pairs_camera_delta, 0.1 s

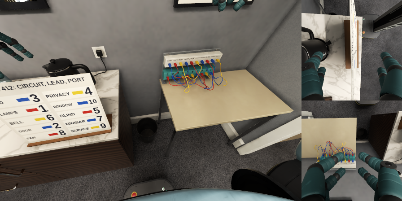R 203 -262 299, -3 49 87, -99 12 -10, 27, tips 19 -22 131, 19 21 131, -19 21 131, -19 -22 131. L -420 -106 336, 23 68 70, 16 68 -71, 112, tips 19 66 131, 19 -66 131, -19 -66 131, -19 66 131. Base. Camera 1446, 0 -63 -77

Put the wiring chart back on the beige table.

R: position x=+0 y=+0 z=+0 rotation rx=+0.0 ry=+0.0 rz=+0.0 grip=+1 thumb thumb_x=+0 thumb_y=+0 thumb_z=+0 index index_x=+0 index_y=+0 index_z=+0 middle middle_x=+0 middle_y=+0 middle_z=+0 ring ring_x=+0 ring_y=+0 ring_z=+0 | L: position x=+7 y=+18 z=+18 rotation rx=-0.1 ry=-0.5 rz=-0.6 grip=-22 thumb thumb_x=+0 thumb_y=-13 thumb_z=+0 index index_x=+0 index_y=+13 index_z=+0 middle middle_x=+0 middle_y=+13 middle_z=+0 ring ring_x=+0 ring_y=-13 ring_z=+0 | base forward=+0 left=+0 turn_left=+0.0
